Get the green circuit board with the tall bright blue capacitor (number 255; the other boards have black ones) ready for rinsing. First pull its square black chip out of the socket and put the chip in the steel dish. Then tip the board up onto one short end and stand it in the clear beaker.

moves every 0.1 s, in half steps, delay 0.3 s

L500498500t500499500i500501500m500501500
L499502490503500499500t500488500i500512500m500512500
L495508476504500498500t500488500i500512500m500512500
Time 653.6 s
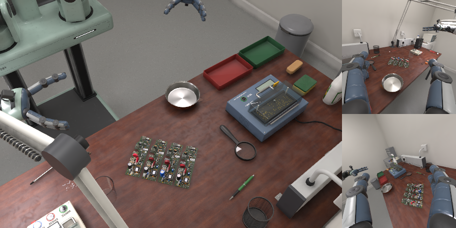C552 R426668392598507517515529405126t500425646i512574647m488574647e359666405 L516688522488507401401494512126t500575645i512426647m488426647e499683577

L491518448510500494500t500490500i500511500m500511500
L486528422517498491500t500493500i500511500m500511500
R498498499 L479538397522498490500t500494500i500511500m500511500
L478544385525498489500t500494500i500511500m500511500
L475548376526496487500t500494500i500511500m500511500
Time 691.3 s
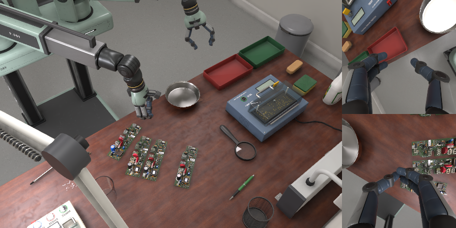C552 R483745445525597494473501404000t500492644i512503644m488510647e445684458 L537724520535591479406534494050t500534646i512467647m488467647e491670538

R574492588495486481500
R568498582496488484500
R563502574496490486500
R556510566
R552514558
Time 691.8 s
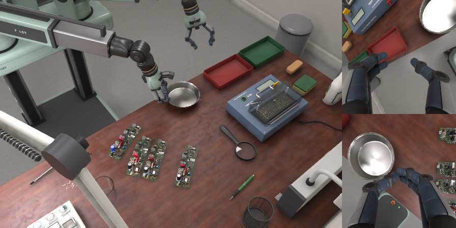C552 R500743463539592494484501401000t500492644i512503644m488510647e452686473 L537724520535591479406534494050t500534646i512467647m488467647e491670538

R547516554
R542516548
R533512538
R523508528
R512504514
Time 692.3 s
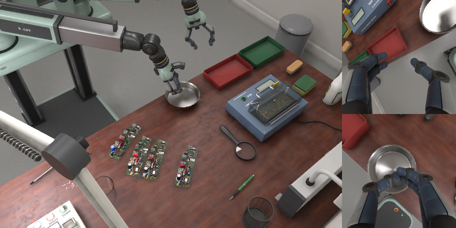C552 R510746475542590494486500401000t500492644i512503644m488510647e459688482 L537724520535591479406534494050t500534646i512467647m488467647e491670538

hold
hold
R500498500
hold
hold
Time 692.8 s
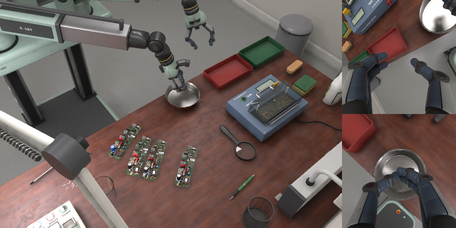C552 R514748480542590494486500401000t500492644i512503644m488510647e464690487 L537724520535591479406534494050t500534646i512467647m488467647e491670538

R498504499
R498514499
R498528499
R498540499
R498546499
R498544499499500502500
R498538499
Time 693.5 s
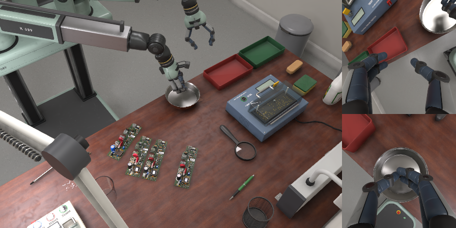C552 R514752480542590494486500401000t500492644i512503644m488510647e464694487 L537724520535591479406534494050t500534646i512467647m488467647e491670538

R498528499
R498518499
R498512499
hold
hold
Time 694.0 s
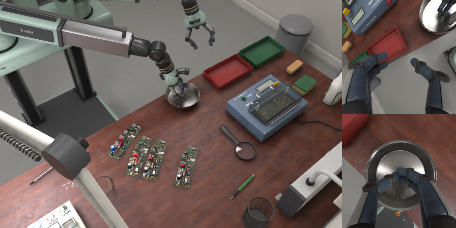C552 R514760480542591494486500401000t500492644i512503644m488510647e464700487 L537724520535591479406534494050t500534646i512467647m488467647e491670538

hold
Rt500503498i500503500m500496498
Rt500496500i500509501m500502499
Rt500491501i500512502m500506500
Rt500491501i500510502m500507501
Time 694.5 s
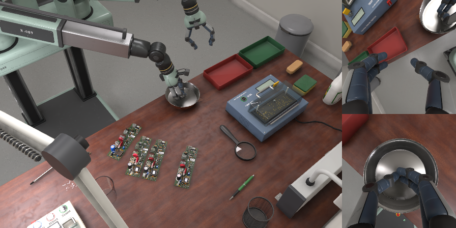C552 R514760480542591494486499401000t500492644i512503644m488509646e464701487 L537724520535591479406534494050t500534646i512467647m488467647e491670538

Rm500507501
Rm500506501
Rm500506501
hold
hold
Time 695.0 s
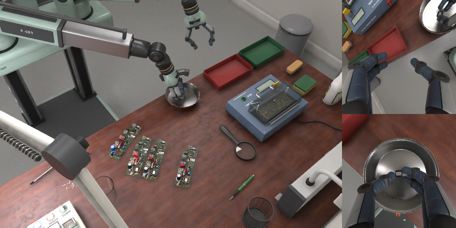C552 R514760480542591494486500401015t500483645i512515646m488516646e464701487 L537724520535591479406534494050t500534646i512467647m488467647e491670538

R501496498
R501494498m500502501
R499492497
R498492499m500498500
L498498499
hold
Rm500498500
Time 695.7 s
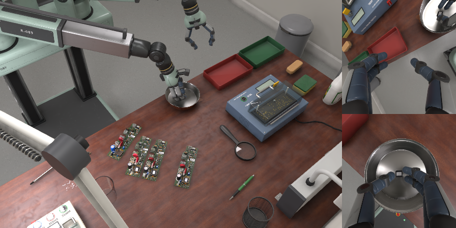C552 R514760480542591494486500401017t500483645i512515646m488519647e464700487 L537724520535591479406534494050t500534646i512467647m488467647e491670538

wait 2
R498490499
R497478498
R496458495
R492444493500498500500t500495500i500506500m500506500
R485438486500494500500
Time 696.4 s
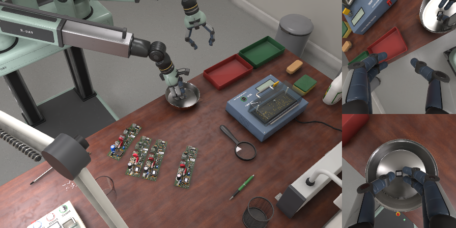C552 R514759480542591494486500401016t500483645i512515646m488516647e464699487 L537724520535591479406534494050t500534646i512467647m488467647e491670538

R475442476496490502500
R460456462492480505500
R445472447487472506500
R434486435484466507500
R428492430483462509500
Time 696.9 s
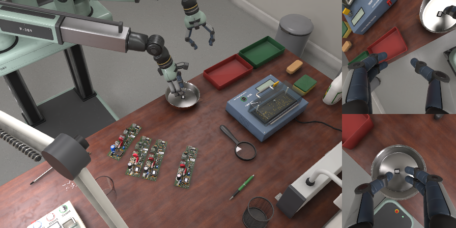C552 R512749478541591494489499401025t500478645i512521647m488521647e462691485 L537724520535591479406534494050t500534646i512467647m488467647e491670538

R423496426483460509500
R423498426482458510500
R423498426482458510500
R423498426482458510500
R421498425482460510500
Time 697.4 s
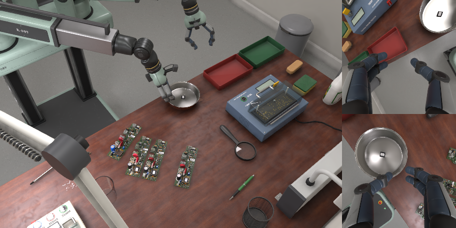C552 R497746464538592494516487402027t500478645i512521647m488522647e449687472 L537724520535591479406534494050t500534646i512467647m488467647e491670538

R423500426482460508500
R423500426481460509500
R422500428482458510500
R423498426482458510500
R423498426482460510500
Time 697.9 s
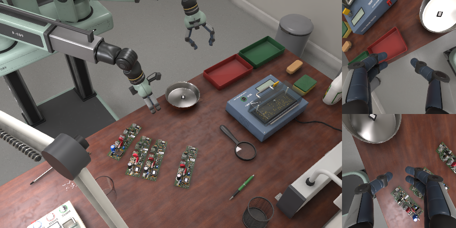C552 R481746448533594493545477414027t500478645i512521647m488522647e436686461 L537724520535591479406534494050t500534646i512467647m488467647e491670538

R423498426481460509500
R422500428482460510500
R423502429483460509500
R429504432485464510500
R436512439487472506500
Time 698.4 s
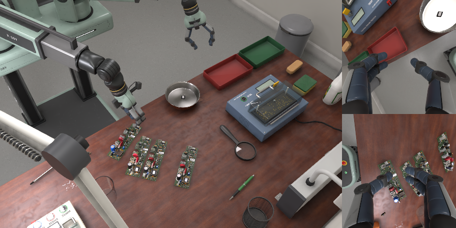C552 R466746434530595490568471432027t500478645i512521647m488522647e426686452 L536724520535591479406534494050t500534646i512467647m488467647e491670538

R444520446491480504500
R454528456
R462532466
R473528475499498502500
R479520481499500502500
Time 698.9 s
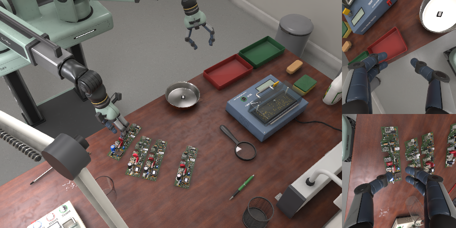C552 R450748420528595487584469455027t500478645i512521647m488522647e413688442 L536724520535591479406534494050t500534646i512467647m488467647e491670538

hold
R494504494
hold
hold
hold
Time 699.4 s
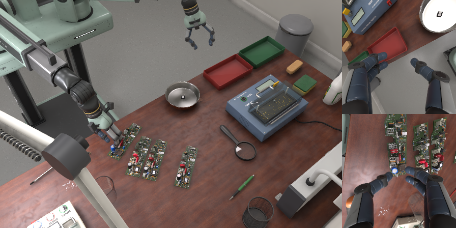C552 R445753415527595486585470456027t500478645i512521647m488522647e410692439 L536724520535591479406534494050t500534646i512467647m488467647e491670538

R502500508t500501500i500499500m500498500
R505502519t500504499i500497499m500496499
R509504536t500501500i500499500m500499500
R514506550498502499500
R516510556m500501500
